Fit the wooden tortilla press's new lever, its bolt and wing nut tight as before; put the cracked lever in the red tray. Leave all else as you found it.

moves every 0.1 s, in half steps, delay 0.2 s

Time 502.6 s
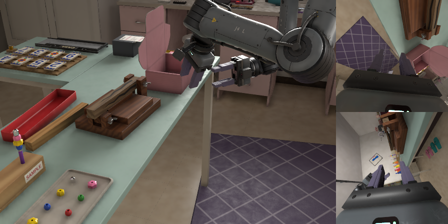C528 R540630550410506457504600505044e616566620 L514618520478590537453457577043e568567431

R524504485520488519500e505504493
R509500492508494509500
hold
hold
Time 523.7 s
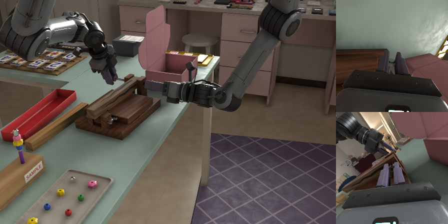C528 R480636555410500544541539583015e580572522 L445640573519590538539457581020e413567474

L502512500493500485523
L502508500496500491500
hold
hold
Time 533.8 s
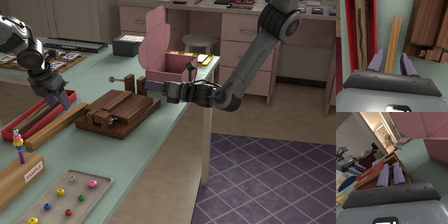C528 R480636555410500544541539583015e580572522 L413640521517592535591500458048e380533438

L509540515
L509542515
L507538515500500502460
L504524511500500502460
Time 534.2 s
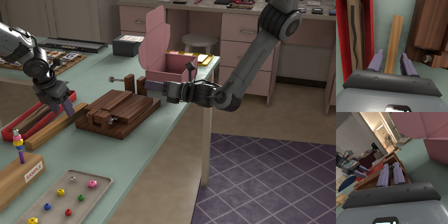C528 R480636555410500544541539583015e580572522 L414649524517592535591500458048e385541441

L503514504500500500460
hold
hold
L500500502500500500461
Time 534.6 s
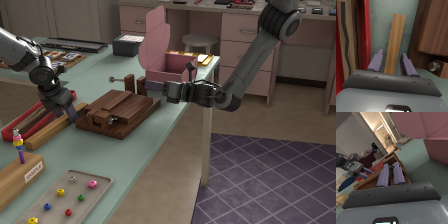C528 R480636555410500544540539583015e580572522 L415654526516592535591500458046e387545442

hold
hold
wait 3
L500490500
L500478500
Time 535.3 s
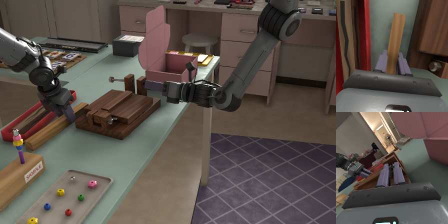C528 R480636555410500544540539583015e580572522 L415654526516592535591500458027e387545443

L500454500
L498430500
L498420500
L500418500e476452490
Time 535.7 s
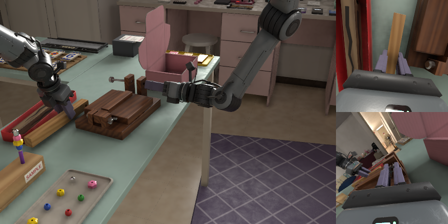C528 R480636555410500544540539583015e580572522 L415646526516592535591500458027e383539441

L509424502
L520432506
L544454516
L570478525
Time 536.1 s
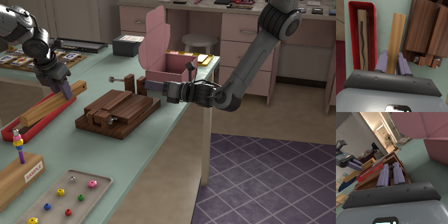C528 R480636555410500544540539583015e580572522 L416629526516592535591500458027e378529440

L594494533500502500500
L603498537
L605500537
L605500537
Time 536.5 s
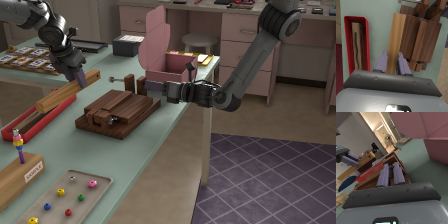C528 R480636555410500544541539583015e580572522 L433625532516592535590500457027e384542447

L596500532500502500500
L581500527
L552500516
L526498509
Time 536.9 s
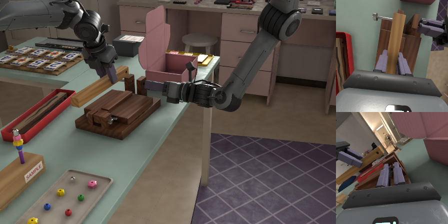C528 R480636555410500544541539583015e580572522 L455625540517592535590500456027e395555458

L509498502
hold
hold
L500508500
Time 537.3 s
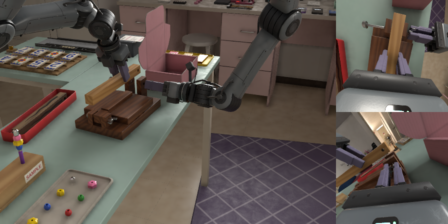C528 R480636555410500544540539583015e580572522 L460624542517592535590500456027e397557460

L500518500
L500522500
L500522500
L500524498
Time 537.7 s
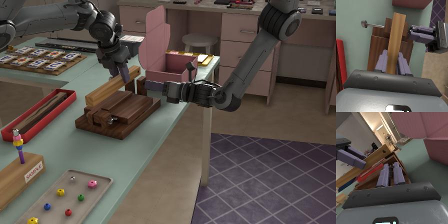C528 R480636555410500544540539583015e580572522 L460627542517592535590500456027e398558460

L502526498e508510490
L500528500
L500526500
L498516500
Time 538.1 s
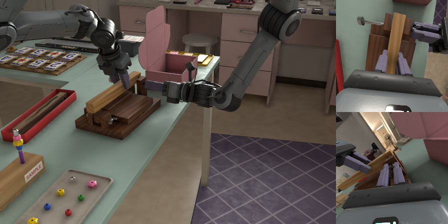C528 R480636555410500544540539583015e580572522 L461633542517592535590500456027e399560458

L500508500
L500504498
hold
hold
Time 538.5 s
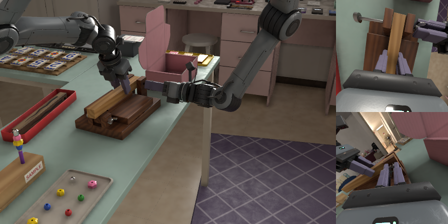C528 R480636555410500544540539583015e580572522 L461636542517592535590500456027e400560458

L500500500
L500502500500500500517
hold
hold
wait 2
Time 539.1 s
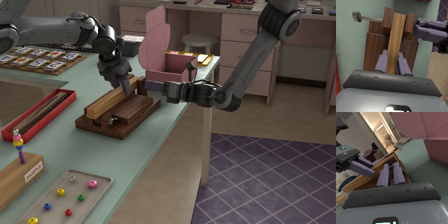C528 R480636555410500544540539583015e580572522 L460636542517592535590500456027e400560458

hold
L500496500
L497484496
L492470491500498500500
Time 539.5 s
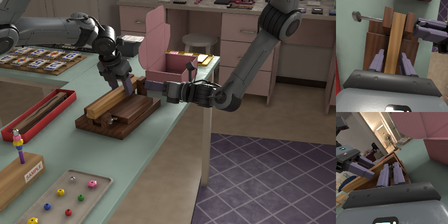C528 R480636555410500544540539583015e580572522 L460636542517592535590500456044e400560458

L488458490499490496500
L483454495497482493500
L482472512493468485500
L481494530490456480500
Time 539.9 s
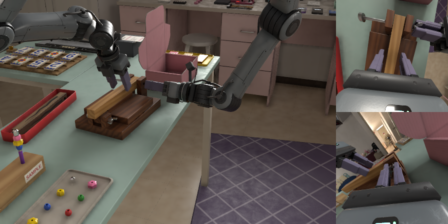C528 R480636555410500544540539583015e580572522 L459629540517592535592498461044e397557456

L482506536490452478500
L479506541490450478500
L479508539487450476500
L479506541487448476500e525518514
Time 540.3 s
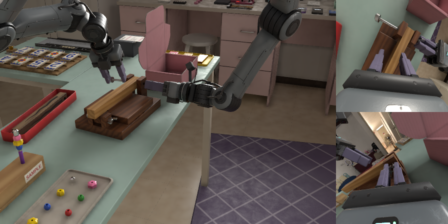C528 R480636555410500544541539583015e580572522 L454628546519592535598482494044e399560458

L479506541487448476500e527520513
L481508538488450478500
L479508539488450478500
L479506541487450476500
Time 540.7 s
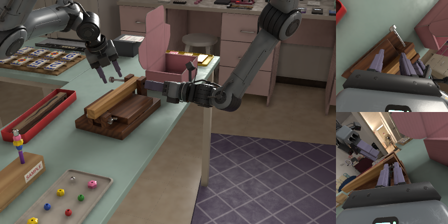C528 R480636555410500544540539583015e580572522 L449629555523591534587465534044e405564462

L479506541486450478500
L481506538486452478500
L482506536486454478500
L483506530486460482500
